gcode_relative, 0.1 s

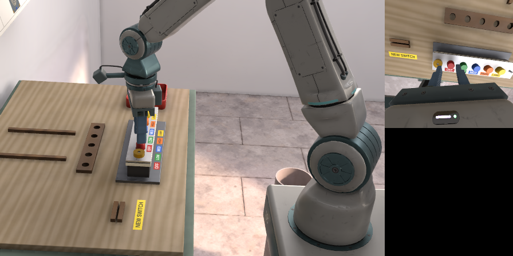R 451 -234 983, 0 0 -100, 20 -98 0, 34. Base. Camera 378 915 1661, -3 -87 -50, -100 1 5

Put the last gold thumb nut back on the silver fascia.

G91 G1 X-0.3 Y-15.1 Z-0.2 A0.0 B0.0 C12.4 S34.0
